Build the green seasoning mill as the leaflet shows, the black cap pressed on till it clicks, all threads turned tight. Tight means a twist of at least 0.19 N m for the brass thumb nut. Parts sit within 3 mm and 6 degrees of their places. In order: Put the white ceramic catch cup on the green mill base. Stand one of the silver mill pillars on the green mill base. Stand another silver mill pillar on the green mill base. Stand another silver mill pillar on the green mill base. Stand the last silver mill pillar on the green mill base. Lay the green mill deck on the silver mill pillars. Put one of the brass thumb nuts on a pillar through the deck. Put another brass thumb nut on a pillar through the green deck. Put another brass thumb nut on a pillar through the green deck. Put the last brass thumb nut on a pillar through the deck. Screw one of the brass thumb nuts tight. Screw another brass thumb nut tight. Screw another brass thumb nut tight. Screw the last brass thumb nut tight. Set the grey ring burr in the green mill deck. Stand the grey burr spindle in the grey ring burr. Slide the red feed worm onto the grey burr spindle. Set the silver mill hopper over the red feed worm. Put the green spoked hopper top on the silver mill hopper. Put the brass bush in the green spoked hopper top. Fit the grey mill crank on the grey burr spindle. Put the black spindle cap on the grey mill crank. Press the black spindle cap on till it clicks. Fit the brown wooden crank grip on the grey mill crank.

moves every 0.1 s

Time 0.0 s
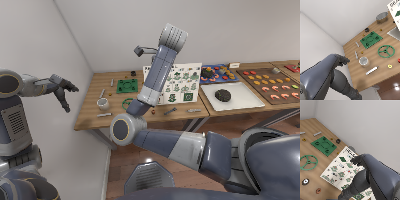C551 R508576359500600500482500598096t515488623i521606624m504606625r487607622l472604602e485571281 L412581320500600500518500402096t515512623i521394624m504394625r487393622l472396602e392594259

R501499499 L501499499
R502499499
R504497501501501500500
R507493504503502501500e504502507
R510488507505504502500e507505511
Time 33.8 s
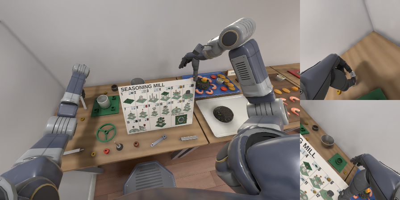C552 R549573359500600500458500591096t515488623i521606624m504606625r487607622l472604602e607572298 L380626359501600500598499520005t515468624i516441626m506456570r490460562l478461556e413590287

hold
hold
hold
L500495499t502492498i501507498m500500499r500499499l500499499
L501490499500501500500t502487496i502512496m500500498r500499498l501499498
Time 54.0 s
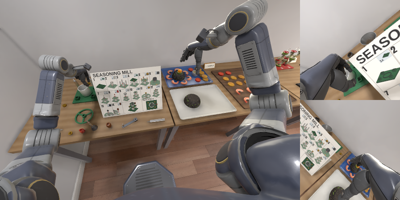C551 R548564360500600500458500591096t515488623i521606624m504606625r487607622l472604602e604565303 L401600368494600503519504402011t515472625i515435625m506457574r490460566l478461560e399592276

R496499500
hold
hold
hold
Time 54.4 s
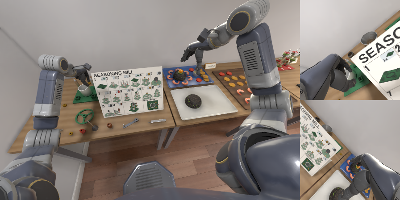C552 R549563359500600500458500591096t515488623i521606624m504606625r487607622l472604602e606565302 L402600367495600503519504402011t515472625i515435625m506457574r490460566l478461560e401592275

hold
hold
hold
hold
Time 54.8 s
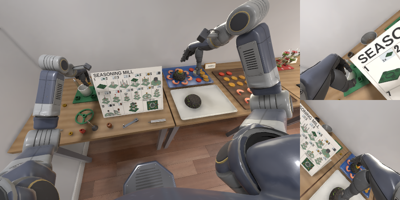C552 R549563359500600500458500591096t515488623i521606624m504606625r487607622l472604602e606565302 L402600367495600502519503402011t515472625i515435625m506457574r490460566l478461560e401592275

L497501494t500502500i500498500
L494504489500500501500
L488508483
L483512477499499502500
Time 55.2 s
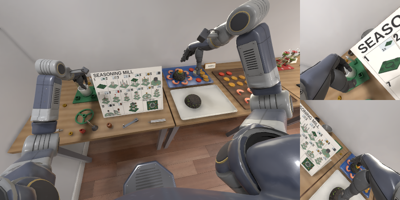C552 R549563359500600500458500591096t515488623i521606624m504606625r487607622l472604602e606565302 L398603362493600502519504402014t515474625i516433625m506457574r490460566l478461560e400595272

L478516471499499503500
L475519467499499503500
L474519465499499503500
L474519465498499503500
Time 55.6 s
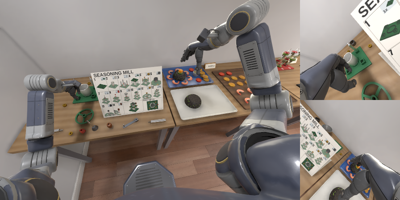C552 R549563359500600500458500591096t515488623i521606624m504606625r487607622l472604602e606565302 L388610350489599501520503402014t515474625i516433625m506457574r490460566l478461560e400603259

L474519465498499503500
L474519465498499503500e504514470
L474519465499499503500e506513470
L474519465499499503500
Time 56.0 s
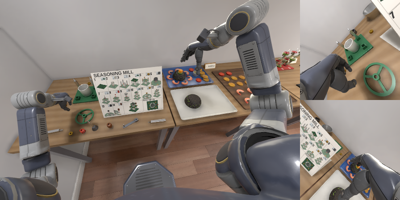C551 R549564359500600500458500591096t515488623i521606624m504606625r487607622l472604602e606565302 L375620333484599499522502402014t515474625i516433625m506457574r490460566l478461560e402610246

L475519465498499503500
L475519465498499504500
L474519465499500504500
L475519466499500503500
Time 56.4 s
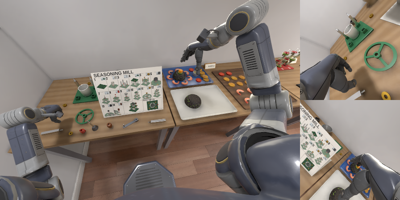C551 R549564359500600500458500591096t515488623i521606624m504606625r487607622l472604602e606565302 L364629317479598496522501403014t515474625i516433625m506457574r490460566l478461560e409616235

L477517470499499502500
L481514474499499502500
L487510481499499502500
L493506488
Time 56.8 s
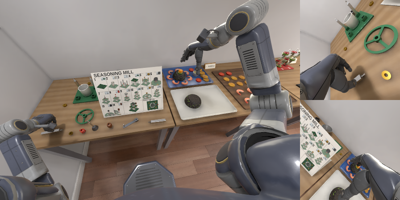C551 R549564360500600500458500591096t515488623i521606624m504606625r487607622l472604602e606565302 L357634308477597495524501403014t515474625i516433625m506457574r490460566l478461560e414619230

L496502494
L499500498
hold
hold
L501502500
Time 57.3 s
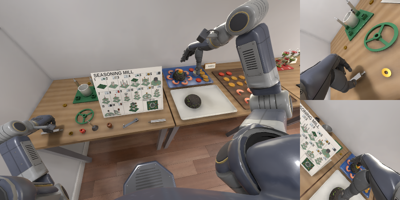C551 R549564360500600500458500591096t515488623i521606624m504606625r487607622l472604602e606565302 L356635307476597494524500403014t515474625i516433625m506457574r490460566l478461560e414619230

L501506500500500501500
L501511500499501501500
L501515500
L501516500
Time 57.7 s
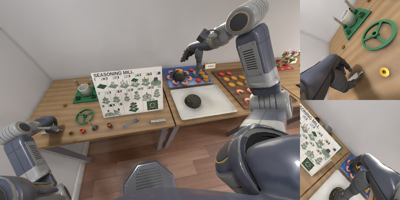C551 R549564360500600500458500591096t515488623i521606624m504606625r487607622l472604602e606565302 L356639307476597494523499403014t515474625i516433625m506457574r490460566l478461560e417620230

L501514500e505503497
L500510499e502501497
L500505499
hold
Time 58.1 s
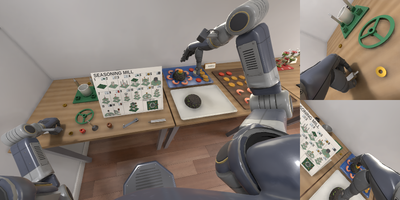C551 R549563360500600500458500591096t515488623i521606624m504606625r487607622l472604602e606565302 L357644308476597494523500403014t515474625i516433625m506457574r490460566l478461560e418621229

L500500499
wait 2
Lt500495500i500503500
Lt500494500i500504500
Lt500494500
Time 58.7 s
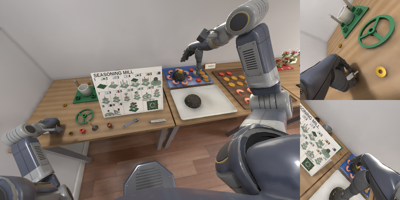C551 R549564360500600500458500591096t515488623i521606624m504606625r487607622l472604602e606565302 L357644308476597494523500403010t515471625i516435625m506457574r490460566l478461560e418621229

Lt500495500i500504500
Lt500495500i500504500
Lt500495500i500505500
Lt500498499i500502499
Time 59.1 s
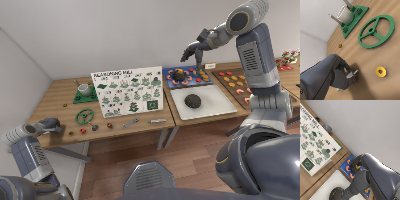C551 R549564360500600500458500591096t515488623i521606624m504606625r487607622l472604602e606565302 L357644308476597494523500403004t515466625i516438626m506457574r490460566l478461560e418621229

Lt500497498i500504498m500500498r500500498l501500498
Lm500500497r500500497
L500497499500500501500t500494499i500505499l501500497
L499492499500500502500m500500497r500500498l500499498
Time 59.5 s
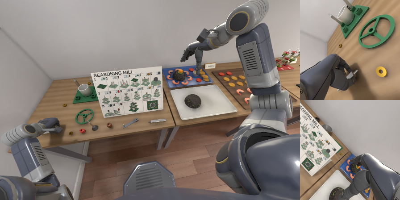C551 R549564360500600500458500591096t515488623i521606624m504606625r487607622l472604602e606565302 L357644308475597494523500403004t515467624i515439625m506456572r490460563l479461558e418621229

L497487498500500504500
L495482498499500505500
L492478497499500506500
L489477496499500507500
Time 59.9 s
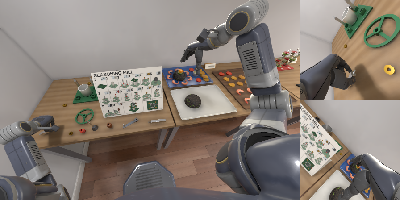C551 R549563360500600500458500591096t515488623i521606624m504606625r487607622l472604602e606565302 L354637307468595493523500403004t515466625i515439625m506456570r490460562l479460556e416620229

L486479495498500508500
L484481496498500508500
L483484496499500507500
L485487496499500505500
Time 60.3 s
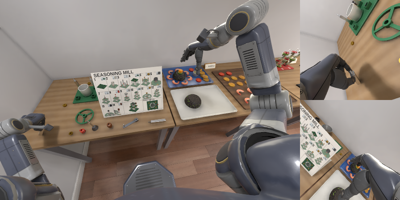C551 R549563360500600500458500591096t515488623i521606624m504606625r487607622l472604602e606565302 L347628305458590490523500403004t515466625i515439625m506456570r490460562l479460556e412617229

L488491496499500504500
L493495497500500503500
L497497498
hold
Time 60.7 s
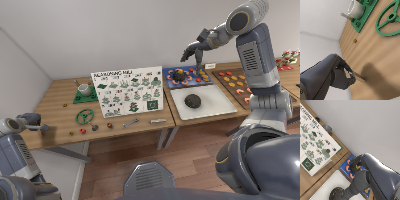C551 R549563360500600500458500591096t515488623i521606624m504606625r487607622l472604602e606565302 L343626304454588490523501403004t515466625i515439625m506456570r490460562l479460556e410616229

L500499499
hold
Lt500493498i501506499r500499499l500500499
L501496499t501488496i502511497m500500498r500499498
L502492500t501484495i502515495m500500497r500500497l500499498
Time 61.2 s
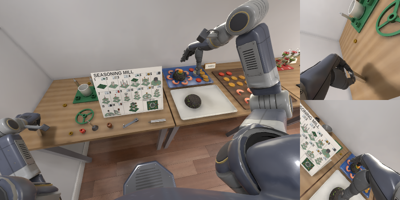C551 R549563360500600500458500591096t515488623i521606624m504606625r487607622l472604602e606565302 L343625304454588489523500403003t515465625i516439626m506456569r490459561l478460556e410616229

L505488504500500499500i502515495r500500497l501499498
L510486509501501497500i502516495m500500497l501499498
L517487517501501495500m500500497r500499497l500499498e486492509
L523488524502501493500l500499498e486491513
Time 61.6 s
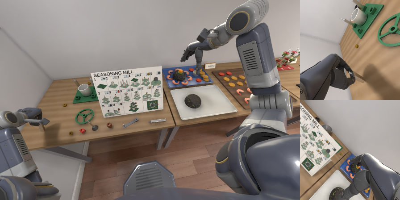C551 R549563360500600500458500591096t515488623i521606624m504606625r487607622l472604602e606565302 L347620309458590491522500403002t515465625i515440626m506456566r490459558l479459553e405614232

L529491530502501491500m500500497e489491518
L532494533502501490500e491492521
L533495534503501489500m500499498r500499499l500500499e493492522
L533495534503502489500e494492523
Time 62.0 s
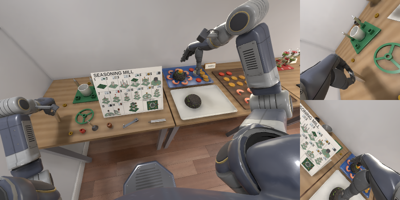C551 R549563359500600500458500591096t515488623i521606624m504606625r487607622l472604602e606565302 L361618324472596495521501402003t515465625i515440626m506456563r490458557l478458552e401610240

L533495534503502490500e496492524
L533495534503501490500e497492524
L533495534502501490500
L532496533502502490500
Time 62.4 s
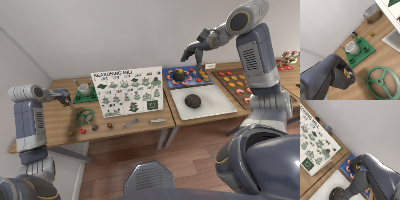C551 R549563359500600500458500591096t515488623i521606624m504606625r487607622l472604602e606565302 L376616339486599498519501402003t515465625i515440626m506455563r490457556l478458551e400606251

L529496530503501491500
L524496525503501492500
L517497517502501494500
L510498510501500497500
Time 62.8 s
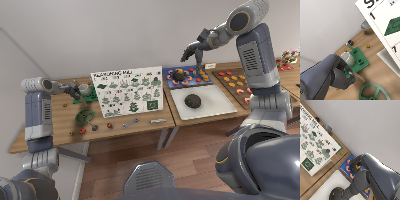C552 R549564359500600500458500591096t515488623i521606624m504606625r487607622l472604602e606565302 L387615352499600502517502402003t515465625i515440626m506455563r490457556l478458551e400604258

L505498504
hold
hold
hold
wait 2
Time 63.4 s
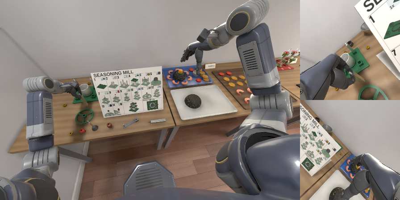C552 R549563359500600500458500591096t515488623i521606624m504606625r487607622l472604602e606565302 L388615352499600502518502402003t515465625i515440626m506455563r490457556l478458551e401604260

L500500503500500499500
L500500509501500499500
L500499517501500499500
L501499522501500499500
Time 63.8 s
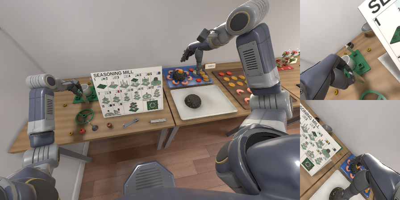C551 R549563359500600500458500591096t515488623i521606624m504606625r487607622l472604602e606565302 L388615358501600503518503402003t515465625i515440626m506455563r490457556l478458551e400602262

L501499525502500498500
L500499525502499498500
L500498524502499498500
L501499523
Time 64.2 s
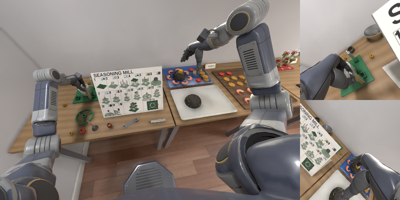C552 R549563359500600500458500591096t515488623i521606624m504606625r487607622l472604602e606565302 L388615370504600505518504402003t515465625i515440626m506455563r490457556l478458551e401597270

L501499519501500499500
L500500513
L500503506
L500507501501500500500e500501499
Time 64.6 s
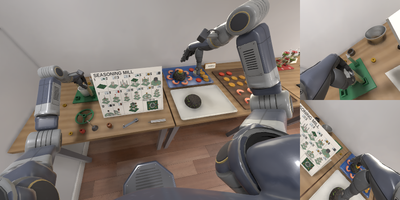C552 R549564359500600500458500591096t515488623i521606624m504606625r487607622l472604602e606565302 L388616375505600505518504402003t515465625i515440626m506455563r490457556l478458551e402594275

L500512499e500504497
L500514498e502505497
L500510498
L500506499
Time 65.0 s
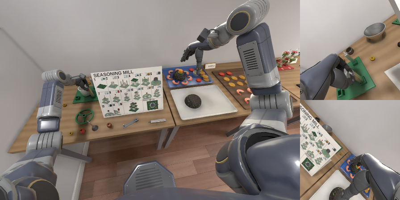C552 R549563359500600500458500591096t515488623i521606624m504606625r487607622l472604602e606565302 L388621375505600506518505402003t515465625i515440626m506455563r490457556l478458551e402595273

L500503499
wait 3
Lt501492498i501508498
Lt499500500i500501500
Lt500502500i500499500
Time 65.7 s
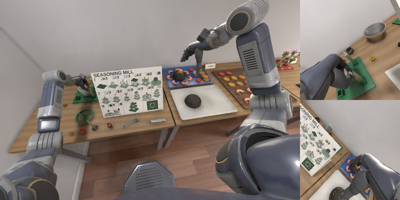C551 R549563359500600500458500591096t515488623i521606624m504606625r487607622l472604602e606565302 L388621375505600506518505402003t515465625i515439626m506455563r490457556l478458551e402596273

Lt500503500i500497500
L500500499t500503500i499496500
L500495499t500508499i499493499m500500502r500501502l500501501
L500487498t501506499i500495499m500499504r500503503l500500503
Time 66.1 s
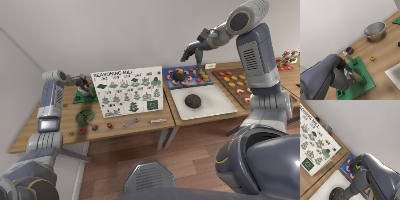C552 R549563359500600500458500591096t515488623i521606624m504606625r487607622l472604602e606565302 L388621375505600506518505402009t514469625i515436626m506455563r490457556l478458551e402595273

L501481497m500501505r500502506l500501504
L504478490m500502507r500501504
L508479482500500499500m500501506r500500503l501502505
L513485471i500501500m500499504r500500502
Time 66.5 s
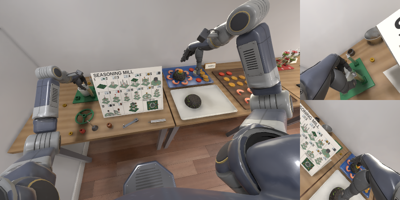C552 R549563359500600500458500591096t515488623i521606624m504606625r487607622l472604602e606565302 L390613371505600506518505402015t515474624i515431625m506457570r490460562l478460556e401595272

L517491461500500498500m500500502r500500502
L520496455500501498500m500500502r500500502l500500502e502522472
L523499453500501498500r500500502
L527500456499501497500m500500502r500500502
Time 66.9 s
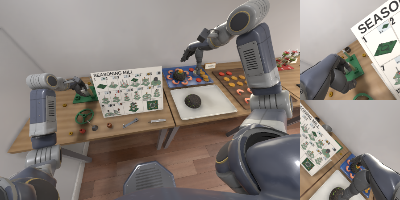C552 R549563359500600500458500591096t515488623i521606624m504606625r487607622l472604602e606565302 L397610356507600507518505402015t515474624i515432625m506456573r490460564l478461559e402605260

L531500462
L536501469499501498500
L541501474499501498500
L545500476499501498500
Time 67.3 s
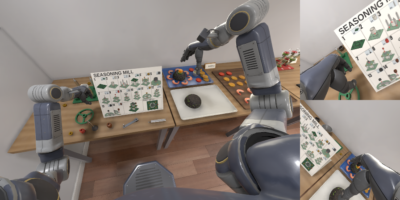C551 R549563359500600500458500591096t515488623i521606624m504606625r487607622l472604602e606565302 L411610341510599507518505402015t515474624i515432625m506456574r490460565l478461560e409613253

L547500477499501497500
L547500478e513508496
L547500479499501498500
L546499478499501498500
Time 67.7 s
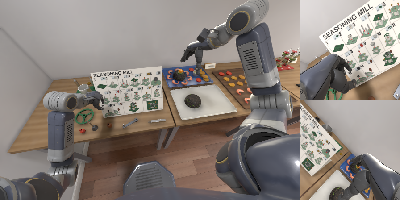C551 R549563359500600500458500591096t515488623i521606624m504606625r487607622l472604602e606565302 L435610330513599506517503401015t515474624i515432625m506456574r490460566l478461560e416618251

L546499478499501498500
L547500478500500498500
L547500478500500497500
L546501479
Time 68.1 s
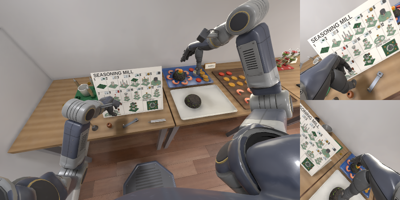C551 R549563359500600500458500591096t515488623i521606624m504606625r487607622l472604602e606565302 L453610323516599506517503401015t515474624i515432625m506456574r490460566l478461560e424621251

L546503481499501498500e509501508
L545508487499501498500
L543513494500501498500
L542520501500501498500
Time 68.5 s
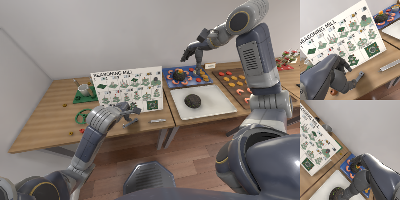C551 R549563360500600500458500591096t515488623i521606624m504606625r487607622l472604602e606565302 L476614316519598505515502401015t515474624i515432625m506456574r490460566l478461560e429621254

L540526507500501497500
L540530510
L540531511500500498500e507499509
L537528511500500497500
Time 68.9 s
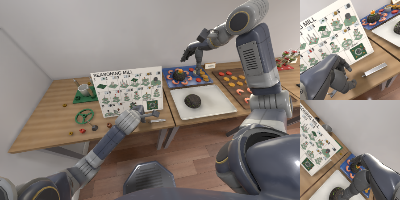C551 R549563360500600500458500591096t515488623i521606624m504606625r487607622l472604602e606565302 L494626321522597504515501401015t515474624i515432625m506456574r490460566l478461560e433622256

L531524510
L522517507
L513510504500500499500
L505504502
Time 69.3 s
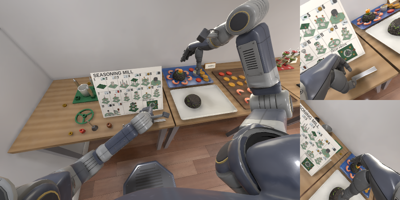C551 R549563359500600500458500591096t515488623i521606624m504606625r487607622l472604602e606565302 L505634324524597504515500401015t515474624i515432625m506456574r490460566l478461560e435621260

hold
hold
L499499499
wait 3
L498499498
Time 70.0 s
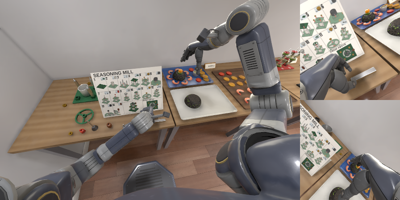C551 R549563359500600500458500591096t515488623i521606624m504606625r487607622l472604602e606565302 L505635325524597504515500401015t515474624i515432625m506456574r490460566l478461560e436621260

hold
hold
hold
L499503499500501500500
L498506500
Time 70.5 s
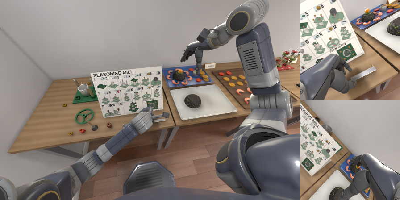C551 R549563359500600500458500591096t515488623i521606624m504606625r487607622l472604602e606565302 L505635324524597503514500401015t515474624i515432625m506456574r490460566l478461560e436621259

L497511500500501499500
L497516499500502499500
L497516499
L498514499
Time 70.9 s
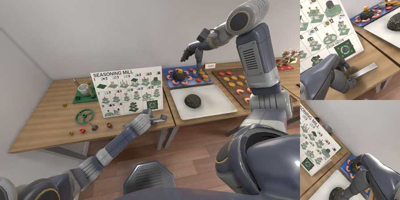C551 R549563359500600500458500591096t515488623i521606624m504606625r487607622l472604602e606565302 L504642325525597503512500401015t515474624i515432625m506456574r490460566l478461560e435623254

L499510499
L499506499
hold
hold
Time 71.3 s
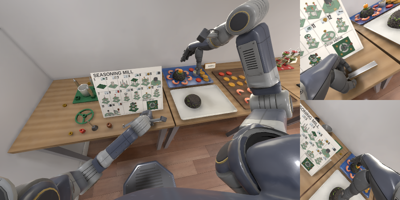C551 R549563360500600500458500591096t515488623i521606624m504606625r487607622l472604602e606565302 L504644325525597503512500401015t515474624i515432625m506456574r490460566l478461560e436624251

hold
Lt500497500i500504500
hold
Lt500497500i500504500
Lt500497500i500504500
